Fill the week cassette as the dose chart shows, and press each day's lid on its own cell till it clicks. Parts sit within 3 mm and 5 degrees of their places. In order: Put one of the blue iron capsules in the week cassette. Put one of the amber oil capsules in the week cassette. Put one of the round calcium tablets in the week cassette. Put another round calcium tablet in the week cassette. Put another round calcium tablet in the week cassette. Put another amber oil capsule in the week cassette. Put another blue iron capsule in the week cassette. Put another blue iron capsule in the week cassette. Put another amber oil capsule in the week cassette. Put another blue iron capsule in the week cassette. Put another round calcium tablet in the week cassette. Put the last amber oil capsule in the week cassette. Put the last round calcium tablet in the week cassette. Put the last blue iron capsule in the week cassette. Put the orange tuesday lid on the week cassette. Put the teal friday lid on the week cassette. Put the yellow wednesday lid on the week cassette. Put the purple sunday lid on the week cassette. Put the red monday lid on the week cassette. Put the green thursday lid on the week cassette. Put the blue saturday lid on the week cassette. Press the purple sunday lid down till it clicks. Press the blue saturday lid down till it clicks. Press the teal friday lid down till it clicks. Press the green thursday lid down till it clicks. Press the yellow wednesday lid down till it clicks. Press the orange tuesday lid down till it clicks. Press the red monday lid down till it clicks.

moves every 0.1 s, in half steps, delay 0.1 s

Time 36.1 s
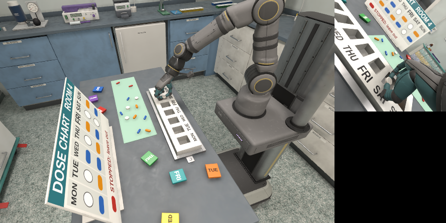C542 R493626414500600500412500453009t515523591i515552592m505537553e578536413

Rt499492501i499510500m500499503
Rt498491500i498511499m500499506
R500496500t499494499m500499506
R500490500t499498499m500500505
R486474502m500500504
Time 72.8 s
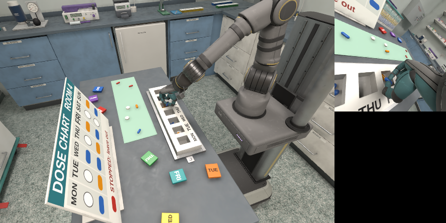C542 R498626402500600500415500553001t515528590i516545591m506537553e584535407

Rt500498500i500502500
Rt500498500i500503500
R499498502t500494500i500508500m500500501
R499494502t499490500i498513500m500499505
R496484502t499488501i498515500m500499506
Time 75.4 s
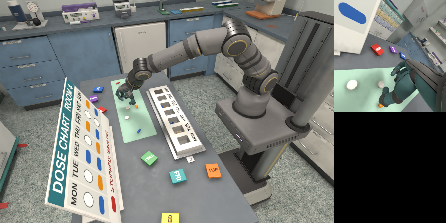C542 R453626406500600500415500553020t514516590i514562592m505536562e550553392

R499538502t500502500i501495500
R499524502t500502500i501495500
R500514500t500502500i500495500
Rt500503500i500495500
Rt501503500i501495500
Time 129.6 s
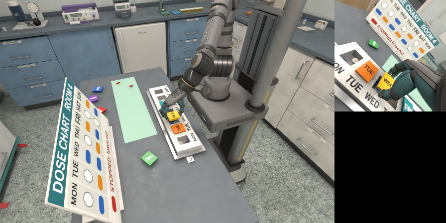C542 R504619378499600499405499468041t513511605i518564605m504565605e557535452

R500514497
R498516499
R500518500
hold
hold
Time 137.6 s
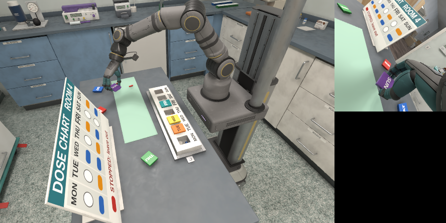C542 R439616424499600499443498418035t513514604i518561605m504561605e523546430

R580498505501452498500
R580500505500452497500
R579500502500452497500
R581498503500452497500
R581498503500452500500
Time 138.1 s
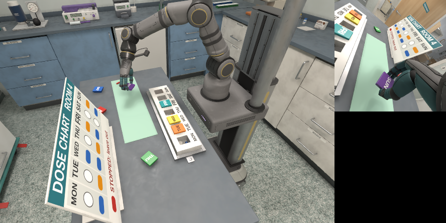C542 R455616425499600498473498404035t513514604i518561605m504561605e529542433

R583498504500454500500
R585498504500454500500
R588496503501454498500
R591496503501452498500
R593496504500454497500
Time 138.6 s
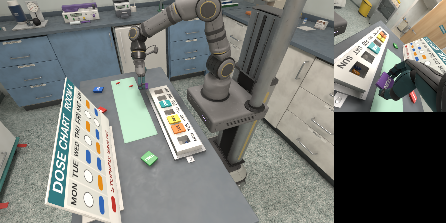C542 R472615426499600498505498400035t513514604i518561605m504561605e537538436

R588496503500458497500
R577498502500464497500
R550510501501476498500
R526522501
R509526501
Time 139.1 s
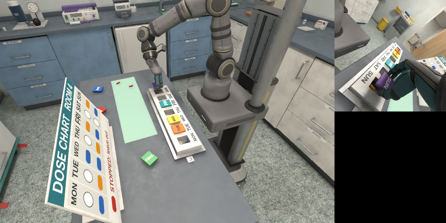C542 R488615426500600498530498405035t513514604i518561605m504561605e546535439

R502522501
hold
R498506499t501521495m500494499
hold
hold
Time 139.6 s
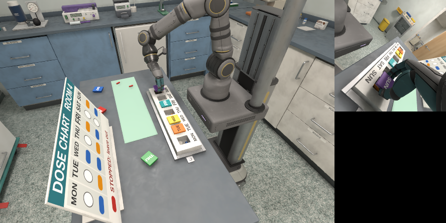C542 R488619426501600499531499405035t513514604i518561605m504562605e545536439

R499500502
R499500502
R499504502
R497512500
R497520500501502498500
R497522500
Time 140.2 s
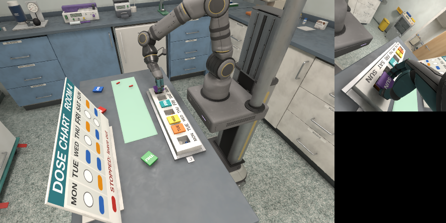C542 R488620427501600499531499405035t512514604i518561605m503562605e544536439

R497518500
R499512502
hold
hold
hold
Rt501511499i500493499m500496499
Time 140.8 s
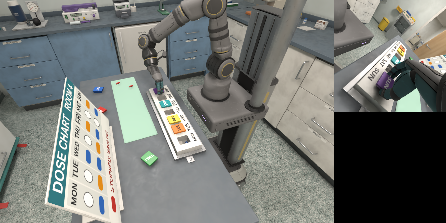C542 R488623427501600499530499405035t512514604i518561605m503562605e542536438

Rt499500500i500499500m500499500
Rt500499500i500501500m500501500
R499504502t500499500i500502500m500502500
Rt500499500i500502500m500503500
R499500502t500498500i500503500m500504500
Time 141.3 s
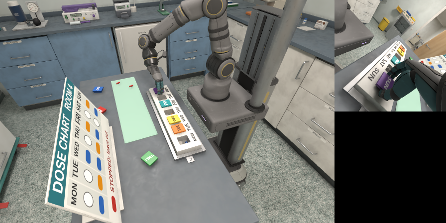C542 R488623427501600499530499405038t512512604i518563605m503563605e542536438

R498492499t500491500i500508500m500511500
R494480498t501484500i500514500m500518500
R468470490500504500500t501485500i500513500
R439466479500512500500t500493500m500507500
R410468468500524500500t500499500
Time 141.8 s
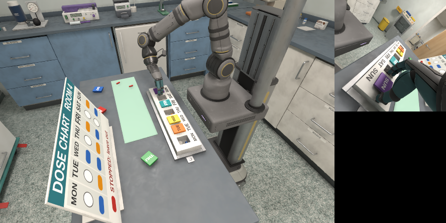C542 R487621426501600499530499405066t513499605i518576606m503579605e542536438

R393472461500534500500t500502500m500499500
R389480459499540502500i500501500
R391488457499544502500
R393496457499546502500e450526470
R395502458499546502500
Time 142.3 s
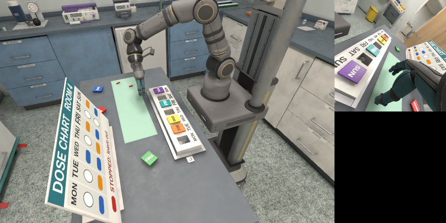C542 R467616419501600499509499400068t513499604i518580605m503580605e533540434

R396506456499546502500
R398508458499546502500
R398508458499546502500
R396508456499548504500
R392506456499546504500
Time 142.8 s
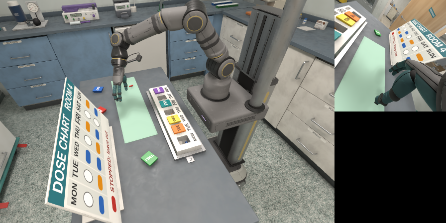C542 R447616410501600499478499403068t513499604i518580605m503580605e523546428

R390506455499546504500
R397504459499540502500
R410504464499534502500
R440508477
R468510490
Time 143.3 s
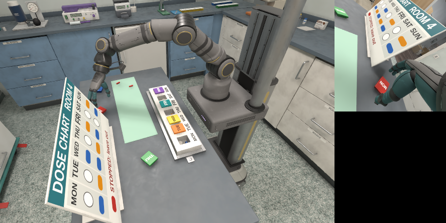C542 R426618401500600499450499413068t513499604i518580605m503580605e513556423

R488510499
hold
R499502502
hold
hold
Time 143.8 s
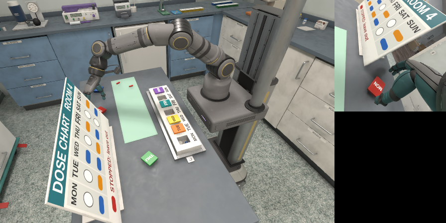C542 R422619400499600498446498416068t513499604i518580605m503580605e511559423

R500522500500502500500t500505500i500495500m500495500e497508490
R499544502
R498558499t500505500m500495500
R497554500500502500500t500505500i500495500m500495500
R499540502t500505500i500495500m500495500
R500528503t500505500i500495500m500495500
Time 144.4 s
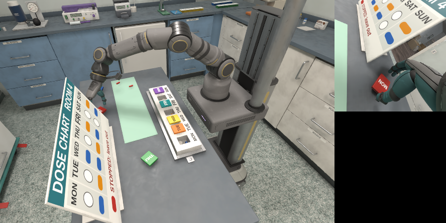C542 R422627400499600498446498416057t513504604i518574605m503574605e510561421

Rt500504500i500495500m500495500
R500506500t500504500i500495500m500495500
Rt500504500i500495500m500495500
Rt500504500i500495500m500495500
Rt500501500i500499500m500499500
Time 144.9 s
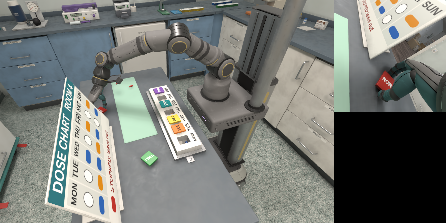C542 R422630400499600498445498416044t513510605i518566605m503566606e509562421

Rt500509499i500495499m500498499
Rt501517498i499491499m500496499
R500498500t501522496i499487498m500494498
R500490500
R502478501500498500500t501521496i500485497m500491498
R513458509500492500500
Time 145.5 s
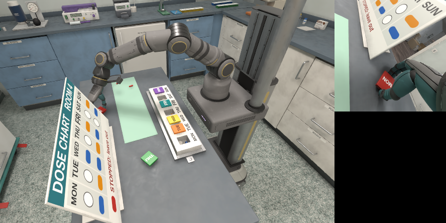C542 R422630400499600499445498416041t513512604i517565605m503566605e509562421

R527442517500484500500
R544434521500472500500
R555434516500462500500
R563444508500456500500
R566454500500452500500
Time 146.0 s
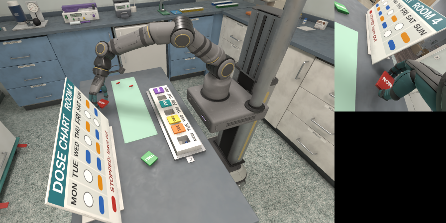C542 R428620402499600498456498410041t513512605i518565605m503565605e513556424

R569464492500452500500
R569472485500452497500
R570480481500452497500
R569486475500450497500
R566492473500450500500e517488490
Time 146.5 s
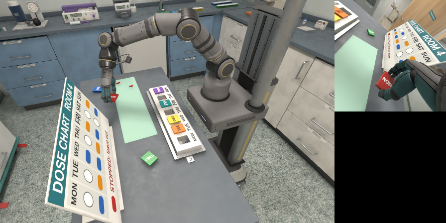C542 R441612401499600498488498401041t513512605i518565605m503565605e518551426

R562494470500450500500
R562498468500452500500
R559498468500452500500
R559498468501452498500
R559500465501452498500
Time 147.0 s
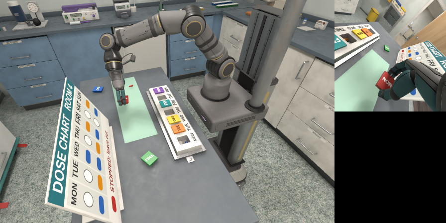C542 R454611395500600498522498402041t513512605i518565605m503565605e522548424

R557502464501452498500
R554502465500452500500
R554502465498450499500
R554502465498452499500
R554502465498452499500
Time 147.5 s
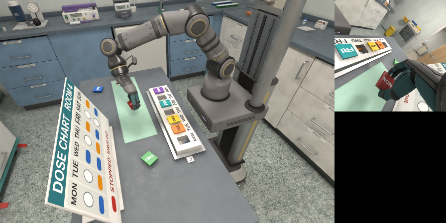C542 R466612388500600499553499415041t513512605i518565605m503565605e524548422

R554502462500452500500
R554504462500450500500
R554504462501450498500
R554504462501452498500
R554504462501452498500
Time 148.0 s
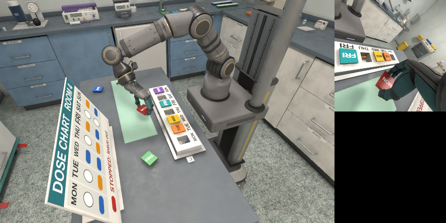C542 R477613380501600499579498438041t513512605i518565605m503565605e525548419

R555504460500452500500
R555504460500452500500
R556502459500452500500e515504472
R556502459500452500500e516506470
R557502457498452499500
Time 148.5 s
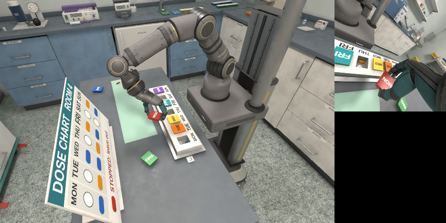C542 R488613372501600500595498468041t513512605i518565605m503565605e527548415

R557504457498452499500
R559502454498452499500
R561502452500452500500
R563502449500452500500
R564502450500452500500
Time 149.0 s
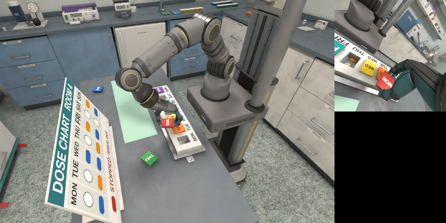C542 R500614363502600500600498501041t513512605i518565605m503565605e531550409

R559502454500456500500
R552502461500464500500
R534512473500476500500
R518524485
R505526496
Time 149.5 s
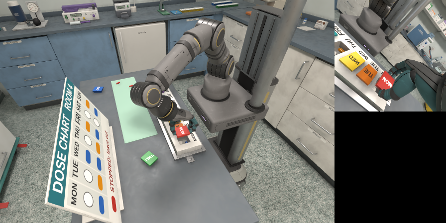C542 R511615354502600501596498529041t513512605i518565605m503565605e533552403

R500522500
R499512502
hold
hold
hold
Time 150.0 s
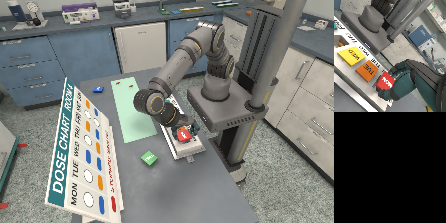C542 R512619353502600501595498531041t513512605i518565605m503565605e533554402

hold
hold
R498498503
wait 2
R499506504502500501500
R499516504
R499522504
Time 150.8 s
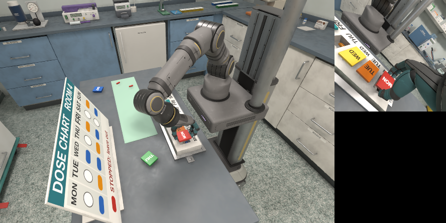C542 R512619353501600501595498531041t513512605i518565605m503565605e533553402

R499520502502500501500
R499514502
hold
Rt502522495m501493499
hold
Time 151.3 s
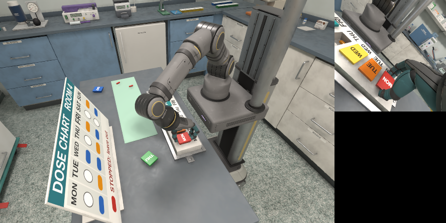C542 R512623353501600502595499531041t513512605i518565605m503565605e533554401

hold
hold
Rt501511499i499493499m500496499
R499502502t500500501i500499500m499500500
Rt500499500i500501500m500501500
Rt500499500i500502500m500502500
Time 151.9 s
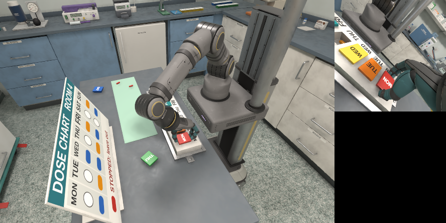C542 R512623353501600502595499531042t513511605i518565605m504566605e533554401

Rt500499500i500502500m501502500
R499500502t500498500i500503500m500503500
R499490502t500491500i500508500m500509500
R496480499t500485499i500512500m500515499
R485472487501506498500m500511500
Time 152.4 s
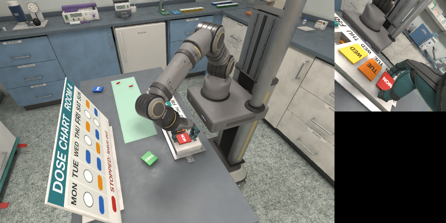C542 R512623353501600502595499531050t513508605i518570605m504570605e533554401

R470470474501514498500t500495500i500505500m500505500
R461474465498526499500t500501500
R458478466498536499500m500499500
R459482471498542499500
R460484474498546499500
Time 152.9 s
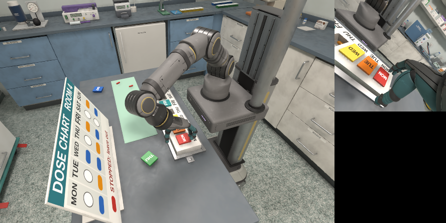C542 R507618348501600502598498520069t512499604i518580605m504581605e529558399

R460488477497546500500
R459488481499546502500e487510501
R460492484499546502500
R459494486500546500500
R458498487498546499500
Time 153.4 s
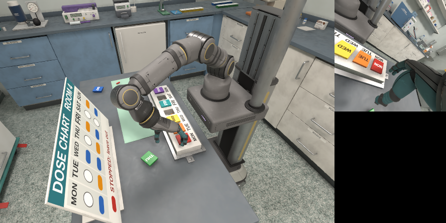C542 R499615343502600501599498488068t512499604i518580605m504580605e525561399

R456500489498546499500
R458504490497546500500
R457504492499546502500
R455506491499546502500
R454508489499546502500
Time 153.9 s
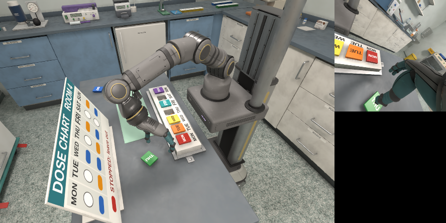C542 R491616341502600500591498458068t512499604i518580605m504580605e523562401

R455510491499542502500
R461512492498534499500
R475512494498522499500
R487514498
hold
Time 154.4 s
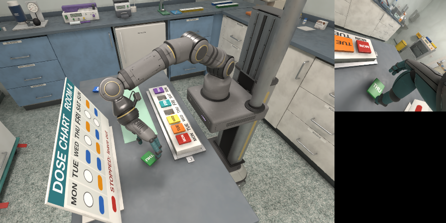C542 R483618339502600499576498435068t512499604i518580605m504580605e520563402

R499506502
hold
hold
hold
R500522500t500504500i500498500m500497500
R500544500t500506500i500496500m500495500
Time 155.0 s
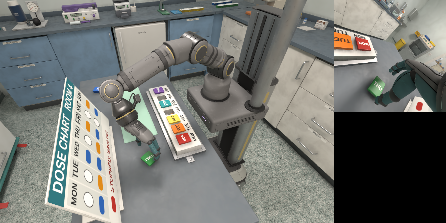C542 R482619338502600499575498434068t512499604i518580605m504580605e520563402

R500558500t500506500i500496500m500495500
R502554501t500506500i500496500m500495500
R502540501t500506500i500496500m500495500
R502526501t500505500i500496500m500495500
R499514502t500505500i500495500m500495500
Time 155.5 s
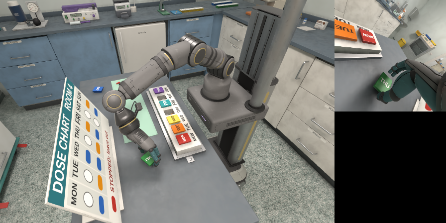C542 R482628338502600499575498434054t513507604i518574605m504573605e519565402

Rt500505500i500495500m500495500
Ri500495500m500495500
Rt500504500i500495500m500495500
Rt500499500i500495500m499500500
Rt500504500i500498500m500499500
Rt501513498i500494499m500497499
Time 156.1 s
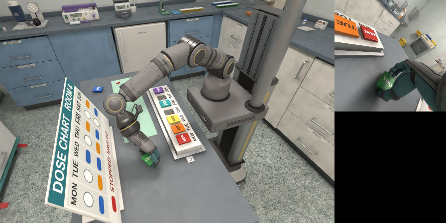C542 R482630338502600499575498434044t513511604i518567606m504567606e519566401

R499496502t502522496i500489498m500493498
R500488500i500488498
R502478501t501521496i500486498m500491499
R506462502500506500500
R510452502500514500500e526464508
R515450503500526500500i499487498m500492498
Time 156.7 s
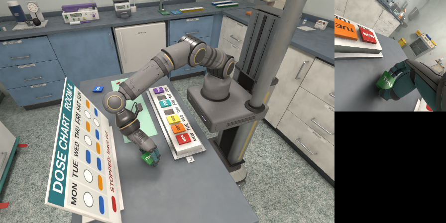C542 R483628338502600499574498433041t513513604i518566605m503566606e520565402

R517458504500536500500
R519466504500542500500
R518472505500546500500
R519476504500546500500
R519478504500546500500
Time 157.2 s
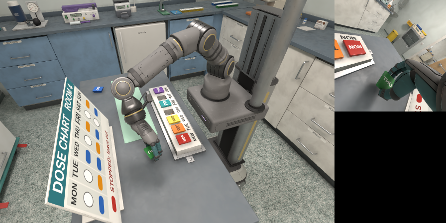C542 R486620338501600498557498418041t513513604i517566605m503566606e528554406

R521480505500546500500
R523482506500546500500
R524484504500546500500
R525486506500546500500
R525486506500546500500
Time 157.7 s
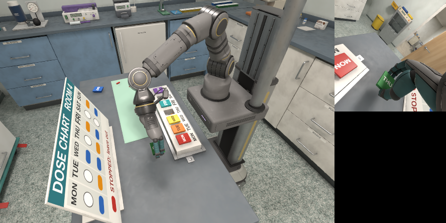C542 R490616339501600498528498404041t513513604i517566605m503566605e537545412

R525486506500546500500
R528486505500546500500
R528488505500546500500
R528488505500540500500
R524490504500534500500
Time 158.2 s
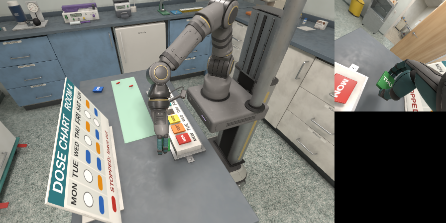C542 R496614340500600498495498400041t513513604i517566605m503566605e546539419

R515492503
R507496500500512500500
R502498501
hold
hold
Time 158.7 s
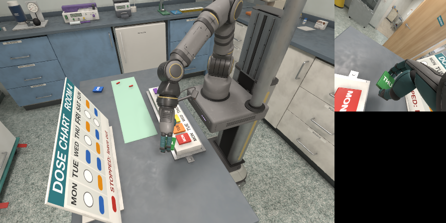C542 R499612340500600498480498402041t513513604i517566605m503566605e549537422

hold
B500497500
B500487500
B500472500
B500457500
B500446500
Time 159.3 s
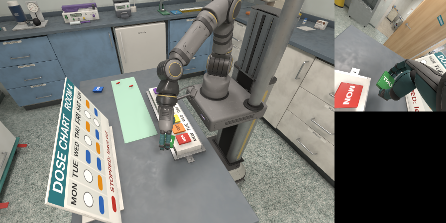C542 R498612344500600499480499402041t513513604i517566605m503566605e548537427

B500439500
B499436500
R500500500 B499437500
B500442500
B500452500
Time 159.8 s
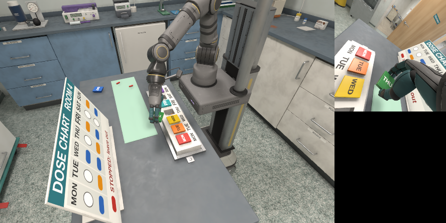C542 R488612374500600498480498402041t513513604i517566605m503566605e538537456

B500464500
B500479500
hold
hold
hold
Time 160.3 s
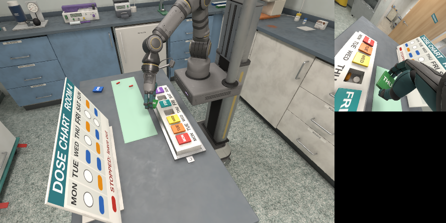C542 R483612389500600498480498402041t513513604i517566605m503566605e533537471

hold
hold
R515492506500506500500
R531486507500514500500
R539484508500526500500
